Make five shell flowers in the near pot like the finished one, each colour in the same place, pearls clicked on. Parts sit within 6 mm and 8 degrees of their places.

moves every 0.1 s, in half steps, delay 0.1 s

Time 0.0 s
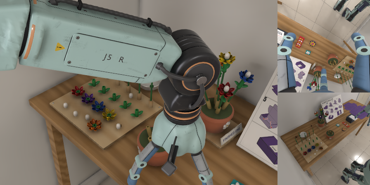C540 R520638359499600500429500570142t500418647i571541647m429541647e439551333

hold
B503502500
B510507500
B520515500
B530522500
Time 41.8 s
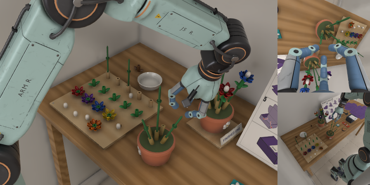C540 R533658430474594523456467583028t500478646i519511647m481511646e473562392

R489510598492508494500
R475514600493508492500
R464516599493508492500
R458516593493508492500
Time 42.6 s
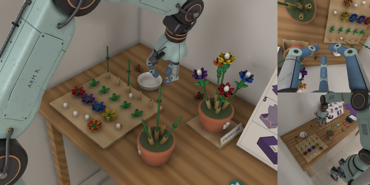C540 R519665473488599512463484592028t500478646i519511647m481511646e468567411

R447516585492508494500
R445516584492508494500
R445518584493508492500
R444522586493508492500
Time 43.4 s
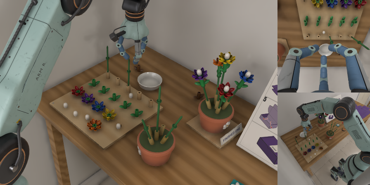C540 R497674507499600500473500596028t500478646i519511647m481511646e462579432

R482566529
R494572511500500500500
R500566500
R501550498
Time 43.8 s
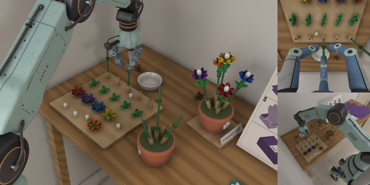C540 R494688513500600499474501597028t500478646i519511647m481511646e461588440

R501528498
hold
R500500500
hold
R500502500
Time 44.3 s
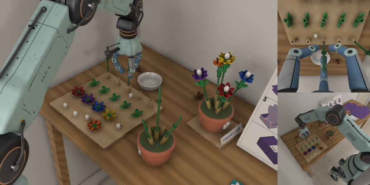C540 R494694512500600500474500597028t500478646i519511647m481511646e462590441

R501514503
R501526503
R501526503
R500520500
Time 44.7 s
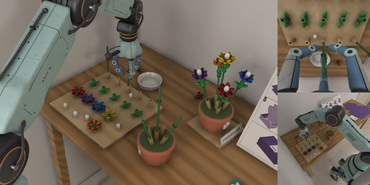C540 R494697513500600500474500597028t500478646i519511647m481511646e463592442

R500510500
hold
Rt500504500i496498500m504498500
R500500500
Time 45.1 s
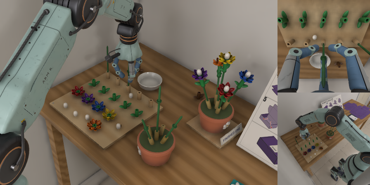C540 R494699513500600500474500597028t500478646i519511647m481511646e463593443

Rt500504500i496498500m504498500
Rt500504500i496497500m504498500
Rt500504500i496497500m504498500
Rt500504500i495497500m504497500
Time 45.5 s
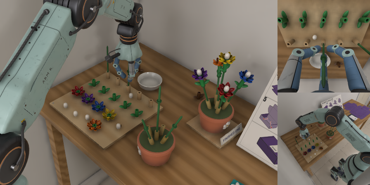C540 R494699513500600500474500597015t500485646i514508647m486508647e463593443

Rt500504500i495498500m504497500
Rt500504500i495498500m504497500
Rt500504500i495497500m504498500
Rt500504500i495497500m505498500
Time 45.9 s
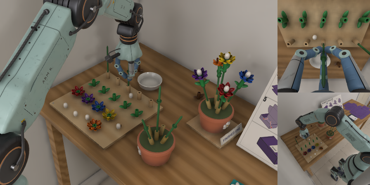C540 R494699513500600500474500597005t500489646i508505647m491505647e463593443

Rt500501500i499499499m503499500
Rt500504498i493496496m506496496
Rt500509494i487493491m512493491
Rt500513492i483490488m516490488
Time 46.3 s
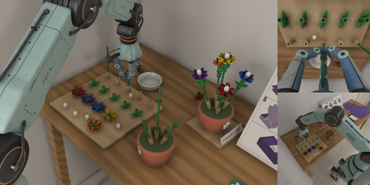C540 R494699513500600500474500597002t500490647i507504647m492504647e463593443

Rt500512493i484491489m515491490
Ri485491490
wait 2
R500492500
R500480500
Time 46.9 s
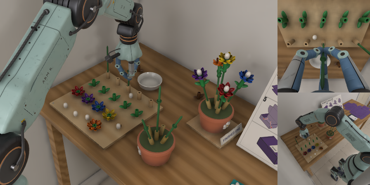C540 R494699513500600500474500597000t500491646i506504646m493504646e463593443

R500466500
R500460500
R500462500
R500470500
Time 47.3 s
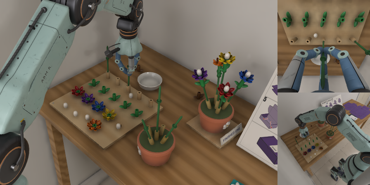C540 R494693513500600500474500597000t500491646i506504646m493504646e462590441

R500484500i486491490m514490490
R500494500
hold
hold
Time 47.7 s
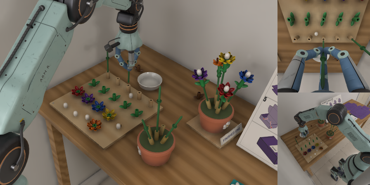C540 R494689513500600500474500597000t500491646i506504646m493504646e462588440

R506482489
R515464476497502501500
R527456453494506503500
R538458432490510506500
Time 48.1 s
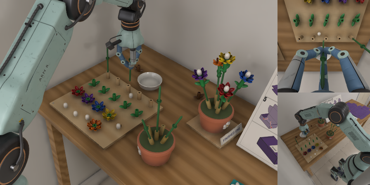C540 R496684509499600499475501597000t500491646i506504646m493504646e462586438

R547462419487510507500
R549466415485510508500
R549472415485512508500
R548476417485512508500
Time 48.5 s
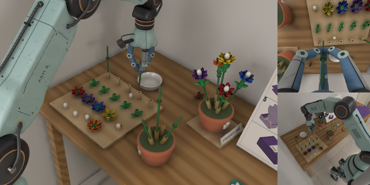C540 R506676492494599490483509598000t500491646i506504646m493504646e466580430

R549476415485512508500
R550480413486510509500
R550482413486510509500i487491491m514489490
R548484412486512506500
